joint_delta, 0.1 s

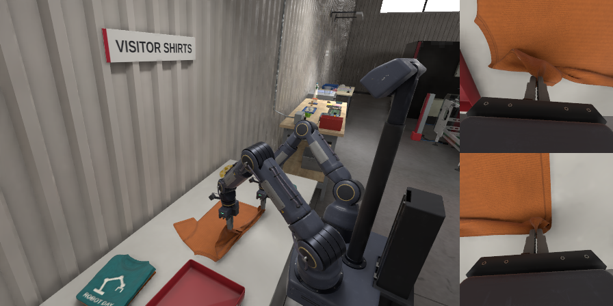R joints 6 49 -4 98 -31 35 13, 477 -252 55, -2 0 -100, 7 -100 0, 3. L joints -22 58 -10 85 -10 50 29, 495 54 103, -11 -2 -99, 8 -100 1, 3. Torso joints 591. Base. Camera -31 853 889, 52 -76 -39, -82 -58 4

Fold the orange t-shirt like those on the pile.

R499488498516498503497498 L489468504547507508508497 B500500500
